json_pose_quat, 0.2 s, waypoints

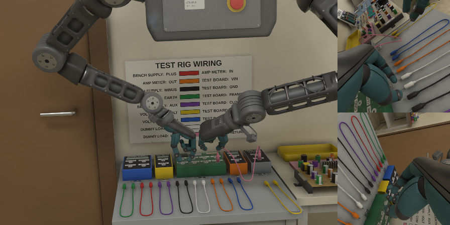R 108 -16 160, 67 -3 -75, 8 100 2, 14, tips 15 27 124, 15 68 126, 6 44 74, -10 40 66. L 212 63 94, -1 1 -100, -1 100 1, 7, tips 15 -31 124, 16 -63 125, 6 -44 74, -10 -40 66. Base. Camera -1296 153 610, 97 -3 -23, -4 -100 -4
{"right": {"position": [0.108, -0.016, 0.160], "rotation": [0.357, 0.040, 0.933, -0.003], "gripper": 0.014, "thumb": [0.015, 0.027, 0.124], "index": [0.015, 0.068, 0.126], "middle": [0.006, 0.044, 0.074], "ring": [-0.010, 0.040, 0.066]}, "left": {"position": [0.212, 0.063, 0.094], "rotation": [0.004, 0.005, -1.000, -0.003], "gripper": 0.007, "thumb": [0.015, -0.031, 0.124], "index": [0.016, -0.063, 0.125], "middle": [0.006, -0.044, 0.074], "ring": [-0.010, -0.040, 0.066]}, "base": [0.000, 0.000, 0.000]}

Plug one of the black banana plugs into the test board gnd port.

{"right": {"position": [0.085, 0.023, 0.161], "rotation": [0.433, 0.015, 0.901, -0.004], "thumb": [0.015, 0.026, 0.125], "index": [0.014, 0.067, 0.126], "middle": [0.006, 0.044, 0.073]}, "left": {"position": [0.215, 0.064, 0.079], "rotation": [0.000, 0.001, -1.000, -0.004], "index": [0.016, -0.062, 0.125], "ring": [-0.010, -0.040, 0.065]}}
